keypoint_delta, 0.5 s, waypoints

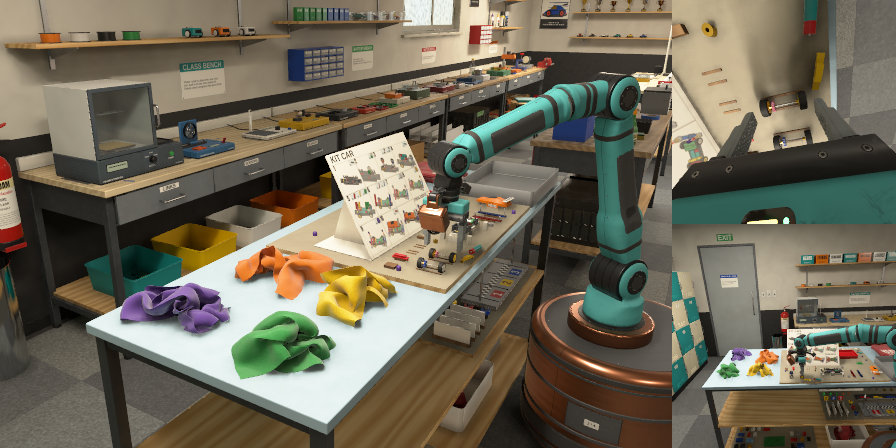R 281 556 1417, 0 100 0, 85 0 -53, 79. Base. Camera 618, 0 33 94, 100 0 0

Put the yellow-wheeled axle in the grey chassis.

R498530499501499499501499499
